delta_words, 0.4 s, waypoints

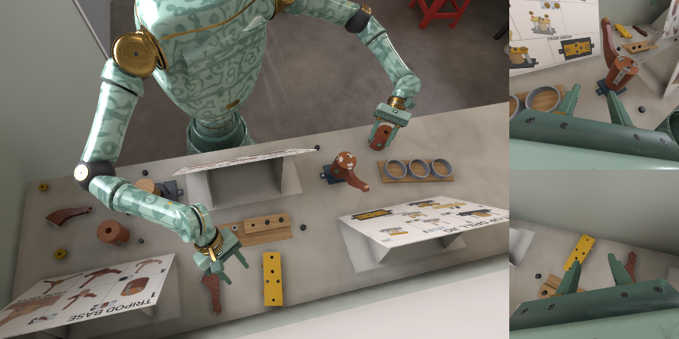R -20 785 62, 47 76 -45, -74 7 -66, 50. L 481 832 511, -37 53 -76, -90 0 44, 50. Base. Camera 966, 4 91 42, 100 -4 0

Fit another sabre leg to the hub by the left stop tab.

R left 59 down 115 near 92 tipaway 1 cw 19 tipleft 5 L right 0 tipaway 0 B500500500
